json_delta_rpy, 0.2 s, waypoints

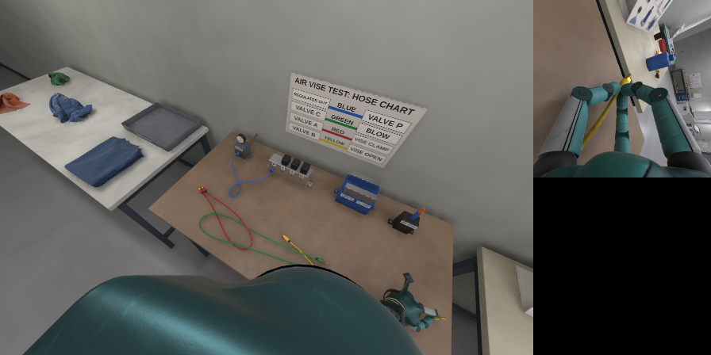R 372 -404 58, 32 -86 -41, -74 -49 46, 4, tips 0 -12 152, 6 4 150, -11 6 152. Base. Camera 95 35 817, 52 31 -80, 51 -86 0

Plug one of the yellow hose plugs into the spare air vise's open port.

{"arm": {"position": {"x": 36.0, "y": 44.7, "z": 3.0}, "rotation": {"roll": -0.5, "pitch": -0.3, "yaw": 12.6}, "grip": 0.00, "thumb": {"thumb_x": 0.0, "thumb_y": 3.8, "thumb_z": -2.0}, "index": {"index_x": 0.4, "index_y": 0.4, "index_z": 0.5}, "middle": {"middle_x": 4.2, "middle_y": -2.4, "middle_z": -2.3}}}
